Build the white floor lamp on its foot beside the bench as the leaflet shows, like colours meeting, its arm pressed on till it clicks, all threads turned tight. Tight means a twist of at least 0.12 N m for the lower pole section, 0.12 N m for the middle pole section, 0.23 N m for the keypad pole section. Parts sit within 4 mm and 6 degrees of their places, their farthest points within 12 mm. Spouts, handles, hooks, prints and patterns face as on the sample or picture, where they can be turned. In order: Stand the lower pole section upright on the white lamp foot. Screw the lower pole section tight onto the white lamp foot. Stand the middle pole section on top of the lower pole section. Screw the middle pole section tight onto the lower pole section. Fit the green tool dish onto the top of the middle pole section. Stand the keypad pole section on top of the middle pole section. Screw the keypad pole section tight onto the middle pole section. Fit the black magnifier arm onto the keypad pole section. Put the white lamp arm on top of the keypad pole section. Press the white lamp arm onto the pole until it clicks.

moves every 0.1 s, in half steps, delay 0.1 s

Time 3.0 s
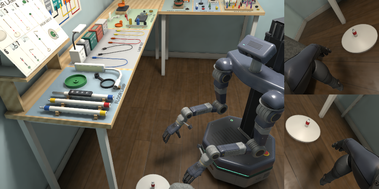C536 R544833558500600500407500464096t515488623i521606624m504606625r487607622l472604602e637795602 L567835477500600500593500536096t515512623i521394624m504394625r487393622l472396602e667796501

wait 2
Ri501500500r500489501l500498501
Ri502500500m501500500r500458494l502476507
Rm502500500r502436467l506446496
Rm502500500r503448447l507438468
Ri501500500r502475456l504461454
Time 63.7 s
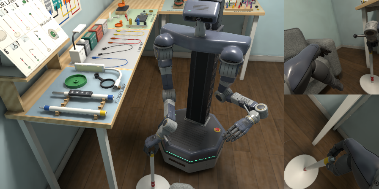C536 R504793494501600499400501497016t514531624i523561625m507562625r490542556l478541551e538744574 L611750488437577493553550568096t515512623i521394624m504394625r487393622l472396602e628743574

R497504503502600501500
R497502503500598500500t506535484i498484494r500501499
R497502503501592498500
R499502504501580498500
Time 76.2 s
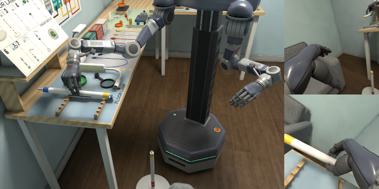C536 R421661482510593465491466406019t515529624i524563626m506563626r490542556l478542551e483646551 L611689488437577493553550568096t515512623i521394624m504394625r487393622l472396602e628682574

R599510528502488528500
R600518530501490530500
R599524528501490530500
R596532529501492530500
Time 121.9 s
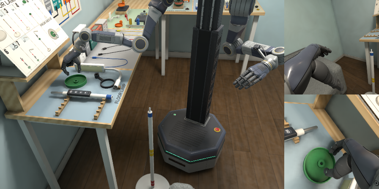C536 R393676552500600500403500476047t515516625i523578625m506578625r490540566l479539559e493642564 L611663488437577493553550568096t515512623i521394624m504394625r487393622l472396602e628656574

R503554500t500504500i500495500m500495500
R504544501t500504500m500495500
R503530503t500504500i500496500m500495500
R502516501t500505500i500496500m500495500
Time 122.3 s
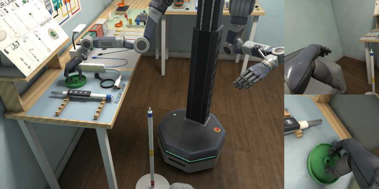C536 R394687551501600500403501476035t515522625i523571625m506571625r490540566l479539559e495645566 L611663488437577493553550568096t515512623i521394624m504394625r487393622l472396602e628656574

R502506501t500505500i500496500m500495500
R502502501t500505500i500496500m500495500
Rt500506500i500495500m501500500
Rt500506500i500501500m500501500
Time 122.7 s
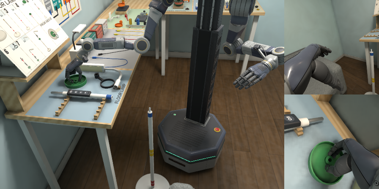C536 R394689552500600500403500476026t515526625i523567625m506567626r490540566l479539559e495645567 L611663488437577493553550568096t515512623i521394624m504394625r487393622l472396602e628656574

R502504501t500506499i500498500m500497499
Rt501511497i499495499m500492498r500500498l500500498
Rt502516495i499490497m500489496r500500497l501500497
R502500501t502517495i499490497
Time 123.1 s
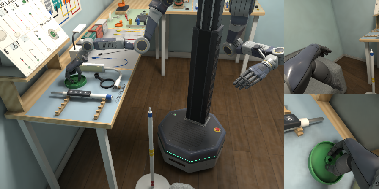C536 R394689551500600500403500476023t515528625i524567626m506566626r490540565l479539558e495645567 L611663488437577493553550568096t515512623i521394624m504394625r487393622l472396602e628656574

R506486500t502518494i499490497m499489496r500500497l501501497
R511466493m499490497r500500497
R529444478499492502500l500500498
R551432462499482502500r500500497l500500498
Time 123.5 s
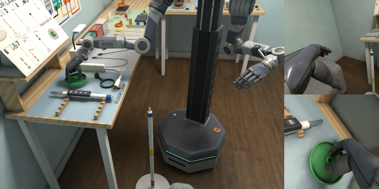C536 R395685550500600500403500475022t515528624i524565625m506565625r490540561l479540555e496645566 L611663488437577493553550568096t515512623i521394624m504394625r487393622l472396602e628656574

R568438450500474500500
R578450445501468498500r500501497l500501498
R580462442501466498500
R583472442500466500500
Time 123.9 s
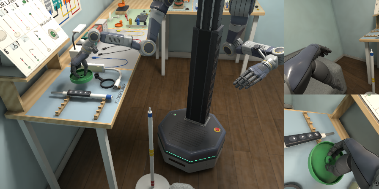C536 R410672539500600500410500456022t515528624i524565625m506565625r491541558l479540553e503648564 L611663488437577493553550568096t515512623i521394624m504394625r487393622l472396602e628656574

R586478442498468499500r499501499l500501499e540512499
R587484443498468499500e540512499
R589492441500466500500
R589498444501466498500r500501499l500501499
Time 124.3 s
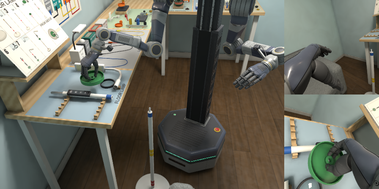C536 R429668525499600500424499435022t515528624i524565625m506565625r490542557l478541552e512651565 L611663488437577493553550568096t515512623i521394624m504394625r487393622l472396602e628655574

R589502447500468497500
R591508448498468499500
R589514450500466500500
R590518453500466500500
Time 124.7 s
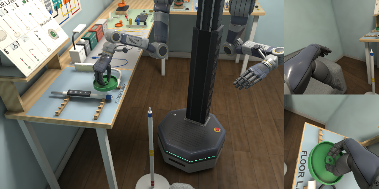C536 R449670513499600500443500418022t515528624i524565625m506565625r490542556l478542551e519655569 L611663488437577493553550568096t515512623i521394624m504394625r487393622l472396602e628656574

R590526455498468499500
R589534460498468499500
R585544467498468499500
R580554473500468500500
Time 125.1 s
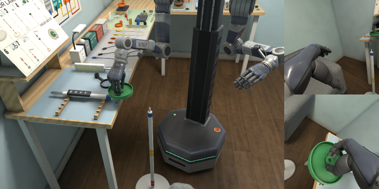C536 R469677503499600500466500406022t515528624i524565625m506565625r490542556l478542551e525658575 L611663488437577493553550568096t515512623i521394624m504394625r487393622l472396602e628656574

R569564480501468498500
R554568488500468497500
R531554497498472499500
R512534502499480502500
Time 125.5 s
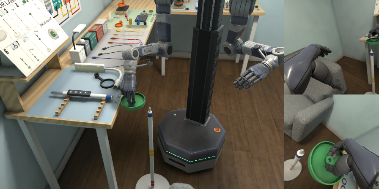C536 R483691498500600501490501400022t515528624i524565625m506565625r490542556l478542551e528660582 L611663488437577493553550568096t515512623i521394624m504394625r487393622l472396602e628656574

R502516501500488500500
R502504501498496499500
hold
hold
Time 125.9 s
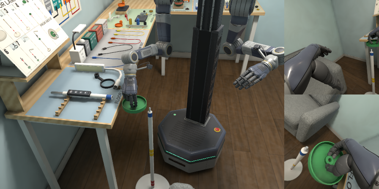C536 R483694498500600500497500400022t515528624i524565625m506565625r490542556l478542551e528660583 L611663488437577493553550568096t515512623i521394624m504394625r487393622l472396602e628656574

hold
R499498502
Rt501518495r500498501
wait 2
Rr500498501
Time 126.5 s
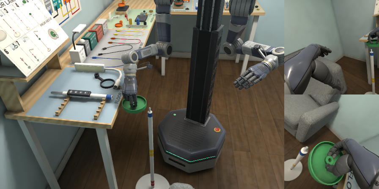C536 R483694498500600500497500400022t515528624i524565625m506565625r490541557l478542551e528660583 L611663488437577493553550568096t515512623i521394624m504394625r487393622l472396602e628656574

Rt502518495
Rr500498501
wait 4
R510498501
R521500500
R534500497
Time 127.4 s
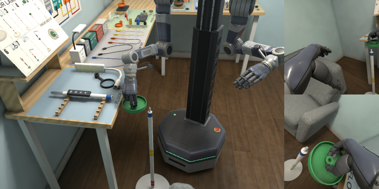C536 R484694498500600500497500400022t515528624i524565625m506565625r490538558l478542551e528660583 L611663488437577493553550568096t515512623i521394624m504394625r487393622l472396602e628656574

R547500497
R552500497
R551502496
R549504494
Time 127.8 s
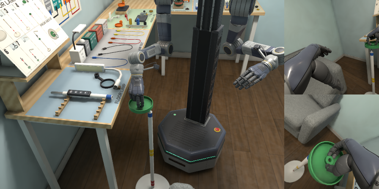C536 R493694497500600500497500400022t515528624i524565625m506565625r490538558l478542551e530661587 L611663488437577493553550568096t515512623i521394624m504394625r487393622l472396602e628656574

R545504496501502498500
R531504497
R517504499500500500500
R507506501
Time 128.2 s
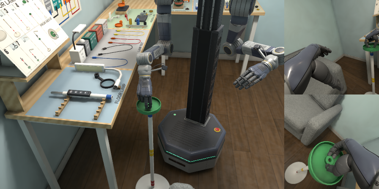C536 R503695496500600500496500400022t515528624i524565625m506565625r490538558l478542551e531662590 L611663488437577493553550568096t515512623i521394624m504394625r487393622l472396602e628656574

R503506503
R500508503
R500508503
R500508503
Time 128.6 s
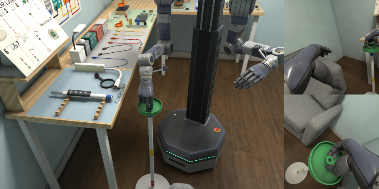C536 R504697496500600500497500400022t515528624i524565625m506565625r490538558l478542551e531662591 L611663488437577493553550568096t515512623i521394624m504394625r487393622l472396602e628656574

R500508503
hold
R499500502
hold
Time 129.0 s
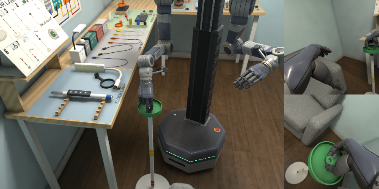C536 R504699496500600500497500400022t515528624i524565625m506565625r490538558l478542551e531662592 L611663488437577493553550568096t515512623i521394624m504394625r487393622l472396602e628656574

hold
R502512501
R502526501
R500526503
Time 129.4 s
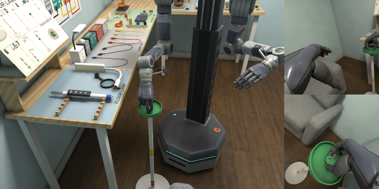C536 R503701496500600500496500400022t515528624i524565625m506565625r490538558l478542551e531662592 L611663488437577493553550568096t515512623i521394624m504394625r487393622l472396602e628656574

R499516502
R499508502
hold
hold
